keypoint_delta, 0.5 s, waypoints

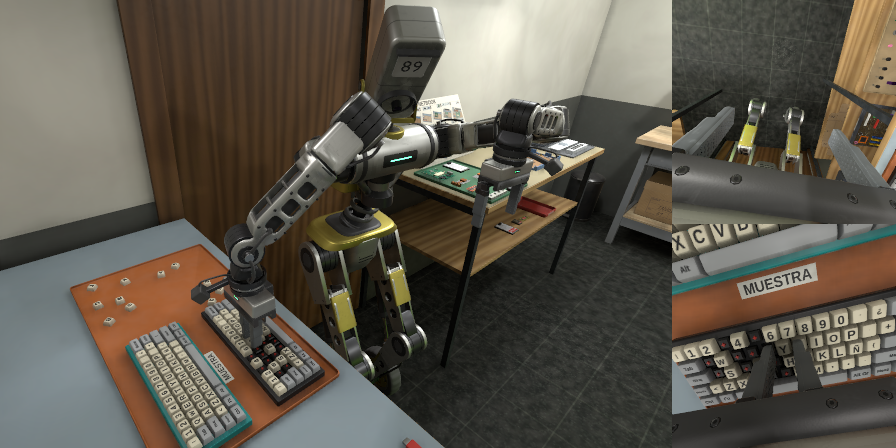R -141 573 586, 0 100 0, -66 0 75, 22. L 359 376 768, 0 100 0, -82 0 -57, 110. Base. Camera 619, 2 47 88, 100 -4 0

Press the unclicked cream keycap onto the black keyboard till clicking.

R500497499486499517514499484 L500500500 B500500500
